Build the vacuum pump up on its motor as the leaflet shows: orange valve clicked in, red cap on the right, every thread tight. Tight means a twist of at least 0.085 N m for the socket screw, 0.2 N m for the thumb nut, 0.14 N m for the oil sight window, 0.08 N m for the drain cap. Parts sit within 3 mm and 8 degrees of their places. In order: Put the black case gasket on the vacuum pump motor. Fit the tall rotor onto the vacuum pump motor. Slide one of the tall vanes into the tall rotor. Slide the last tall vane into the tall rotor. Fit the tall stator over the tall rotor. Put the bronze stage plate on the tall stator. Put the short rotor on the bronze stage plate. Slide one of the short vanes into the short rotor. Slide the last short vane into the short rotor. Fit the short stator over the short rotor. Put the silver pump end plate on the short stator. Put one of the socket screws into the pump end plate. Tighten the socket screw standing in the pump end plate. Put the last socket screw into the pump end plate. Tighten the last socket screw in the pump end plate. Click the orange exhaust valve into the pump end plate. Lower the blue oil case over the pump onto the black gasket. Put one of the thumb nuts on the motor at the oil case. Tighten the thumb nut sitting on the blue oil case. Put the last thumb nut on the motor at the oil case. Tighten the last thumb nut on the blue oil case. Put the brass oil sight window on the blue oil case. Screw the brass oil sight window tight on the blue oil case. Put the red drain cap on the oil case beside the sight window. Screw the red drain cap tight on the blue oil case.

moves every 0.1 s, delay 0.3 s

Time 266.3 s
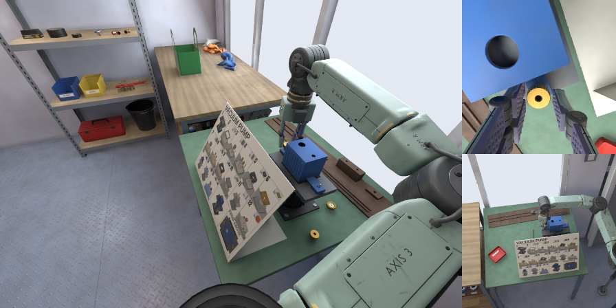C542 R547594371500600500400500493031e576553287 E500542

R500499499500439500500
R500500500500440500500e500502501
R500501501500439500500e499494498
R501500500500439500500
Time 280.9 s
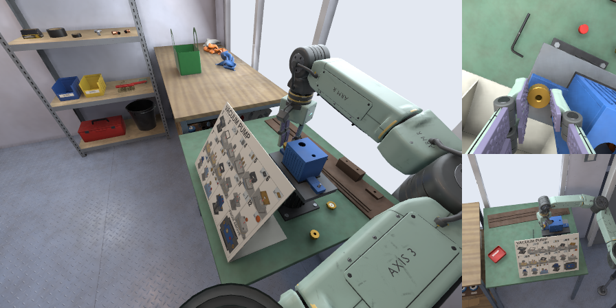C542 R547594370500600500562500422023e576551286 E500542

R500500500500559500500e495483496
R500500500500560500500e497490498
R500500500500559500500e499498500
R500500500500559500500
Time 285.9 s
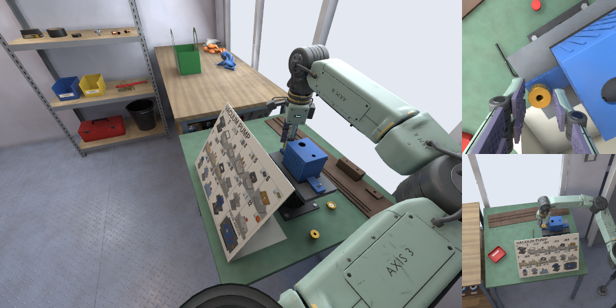C542 R547594371501600500492500400031e576553287 E500542

R500500500500442500500
R500500500500441500500
R500501500500440500500
R500500499500439500500
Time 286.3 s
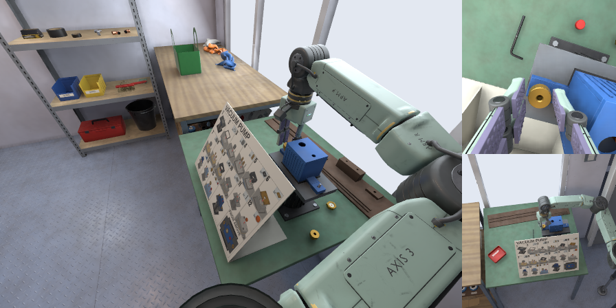C542 R547594371500600500570500428031e576553287 E500542

R500500499500444500469
R500500500500463500500
R501500500
R500500500500497500500
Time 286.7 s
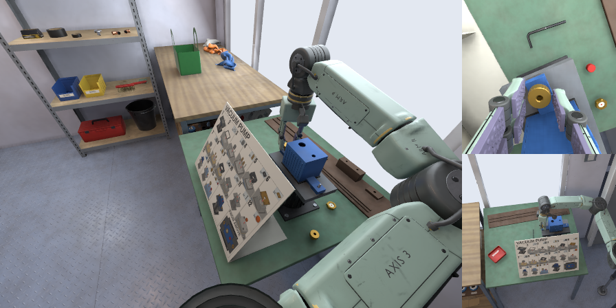C542 R547594370500600501600500505030e577556288 E500542

hold
hold
hold
hold
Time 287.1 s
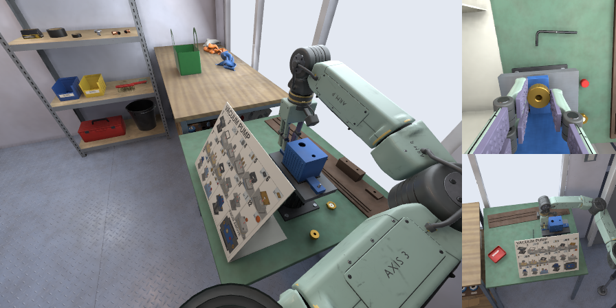C542 R547595370500600500596500528024e577558288 E500542

R499500500500524500500
R499500500500547500500
R500500500500559500500
R500500500500558500500
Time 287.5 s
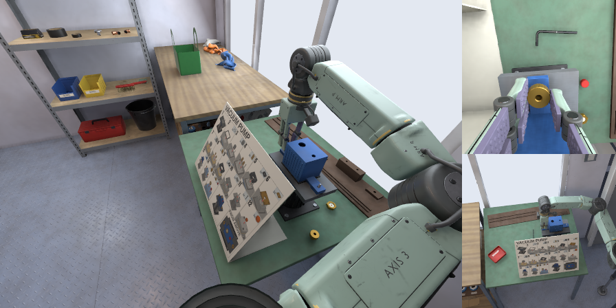C542 R547595370500600500597500525024e577558288 E500542

R500500500500559500500
R500500500500558500500
R500500500500559500500
R500500500500560500500
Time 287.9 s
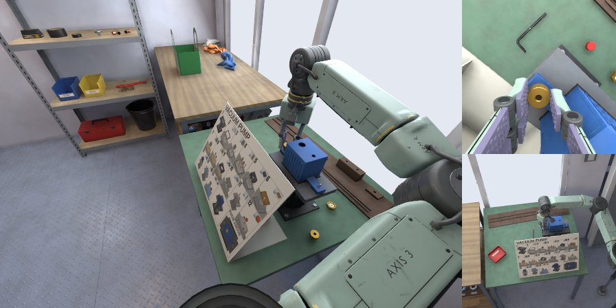C542 R547595370500600501584500446024e577555287 E500542

R500500500500560500500
R500500500500560500500e496485497
R500500500500558500500
R500500500500559500500
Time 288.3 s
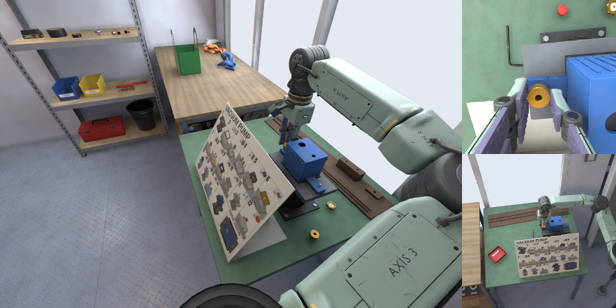C542 R547595370500600500515500401024e576550286 E500542

R500500500499560500500
R500500500499559500500e498496500
R500500500500559500500
R500500499500559500500e501502500
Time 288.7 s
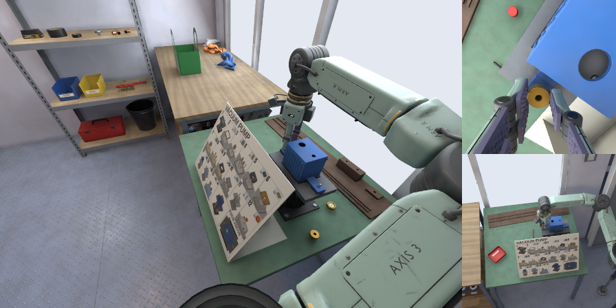C542 R547595371500600500436500423024e575544285 E500542

R500500499500558500500e501503501
R500500499500559500500
R500500499500558500500e501502501
R500500499500558500500
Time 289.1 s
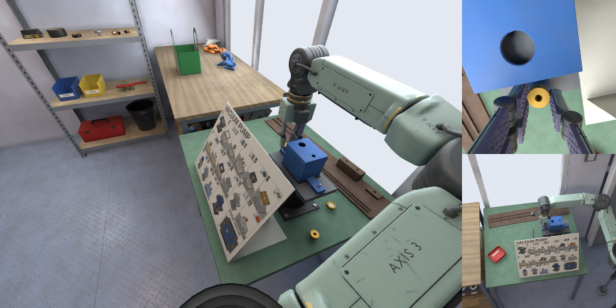C542 R547595371500600500400500497024e574543285 E500542

R500500499500559500500e500501501
R499500499500560500500e501504501
R499500500500559501500
R499500500500555501500e501503501
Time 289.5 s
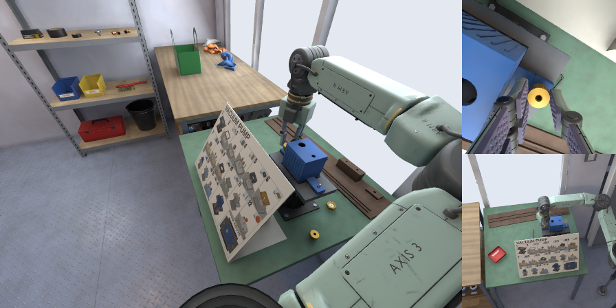C542 R547595371500600500431500573024e574543284 E500542

R500500500500537501500
R500500500500514500500e502506501
hold
hold
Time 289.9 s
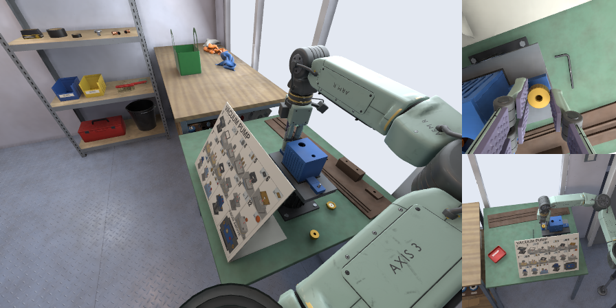C542 R547595371500600500503500600024e574543285 E500542

R500500500500501500510
R500500500500501500507
hold
hold
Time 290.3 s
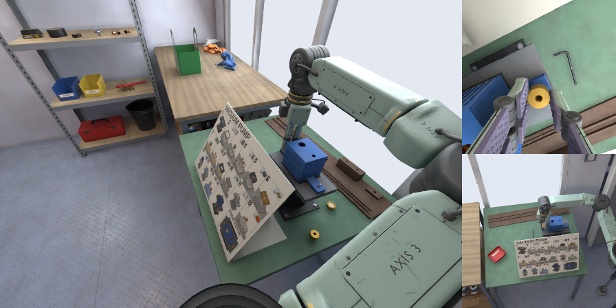C542 R547595371500600500508500600023e575545285 E500542

hold
hold
R500500500500500500469
hold
hold
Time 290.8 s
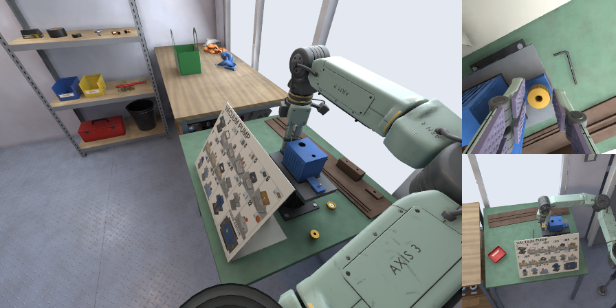C542 R547595371500600500509500600031e575545285 E500542

hold
hold
hold
R500500500500513500500
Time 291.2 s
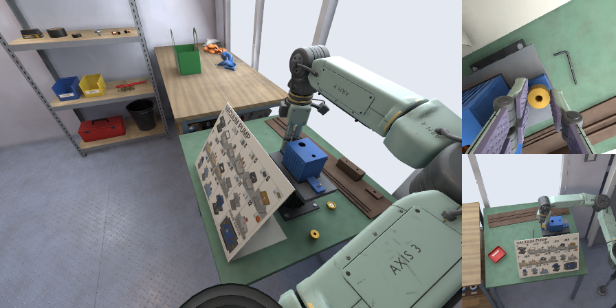C542 R547595371500600500509500600024e575545285 E500542

R500500500500536500500
R500500500500542500500
R499500500500526500500
R499500500
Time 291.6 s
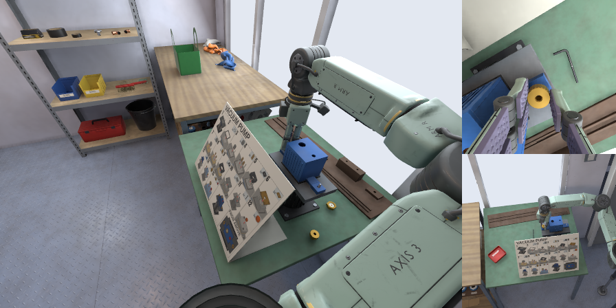C542 R547595371500600500520500598024e575545285 E500542

hold
hold
R499500500500501501510
R499500500500501501507
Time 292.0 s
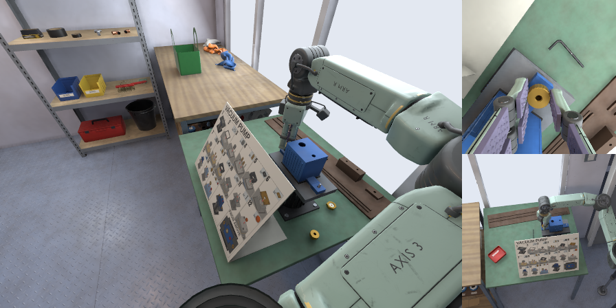C542 R547595371500600500549500587024e573541284 E500542

hold
hold
hold
hold
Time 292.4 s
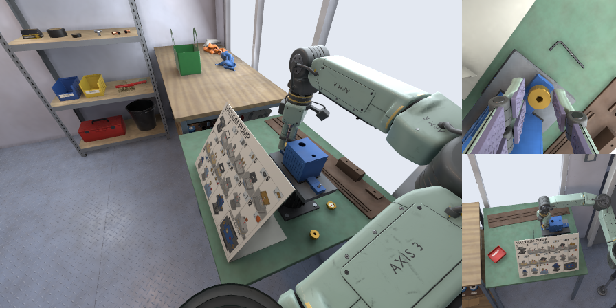C542 R547595371499600500550500586031e574542284 E500542

R500485500
R501470499
R501458497500498499500
R502458495500497499513
R502464491500495500500
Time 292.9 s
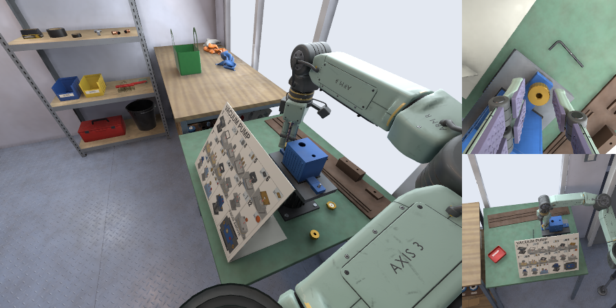C542 R547591370499600500550500586031e573541284 E500542

R504475486500493500500
R505484485499493500500
R505489484499493500500
R507492475499490500500e513508482
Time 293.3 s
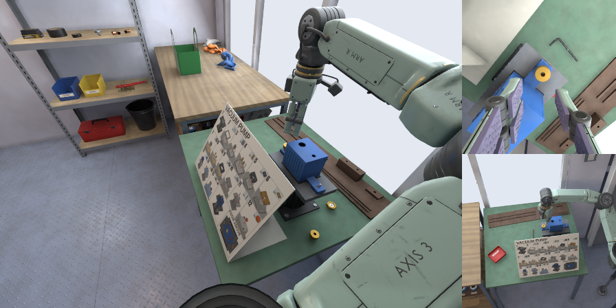C542 R548575368500600501545500589040e570534282 E500542

R511492463500487500500e521516473
R515495452500485500500e523516461
R516499446500484500500
R516504445499483500500
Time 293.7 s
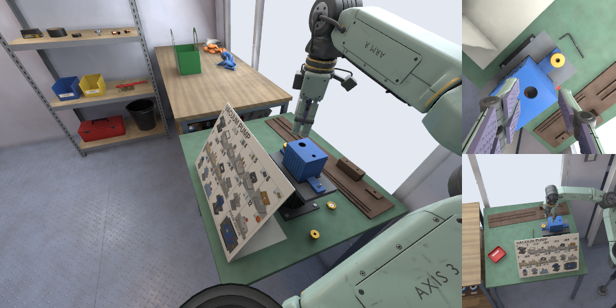C542 R550571359500600500533500594044e573533276 E500542

R517508445499482500500e513512447
R516519449499481500500e511518449
R514530454500479499500e508520450
R510542465500478498500e504517454
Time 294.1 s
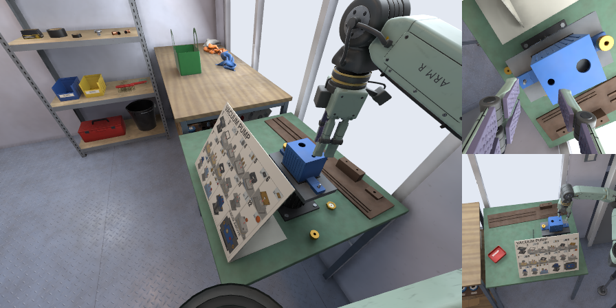C542 R557571337501600501510499599044e581539257 E500542

R508550474500479497500e502515462
R505556483500480496500e504522473
R504557488501481496500
R503558490501481496500
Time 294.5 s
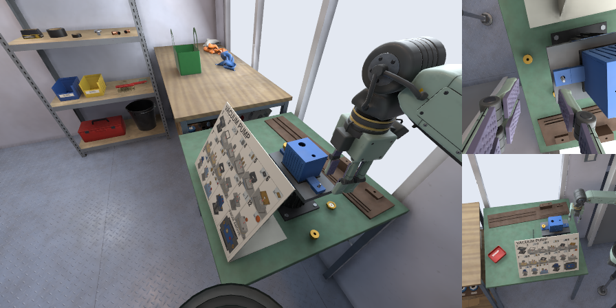C542 R562584320503600502481498598044e585546237 E500542

R503554491501483496500
R502550492501485497500
R501544495500488497500
R499534500500493498500
